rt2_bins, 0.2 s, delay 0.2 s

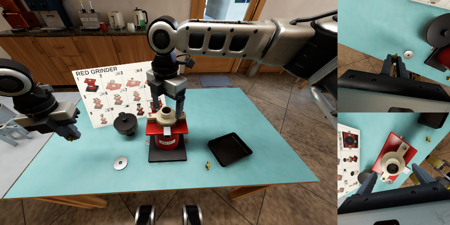R 405 9 242, 0 -1 -100, -67 -74 1, 96. L 327 319 186, 0 0 -100, 26 -97 0, 15. Base. Head 0 46. Camera 120 1 508, 70 0 -72, 0 -100 0

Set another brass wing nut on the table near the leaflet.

0 128 128 128 128 128 128 32 128 128 90 129 127 115 255 128 128 128 128 128
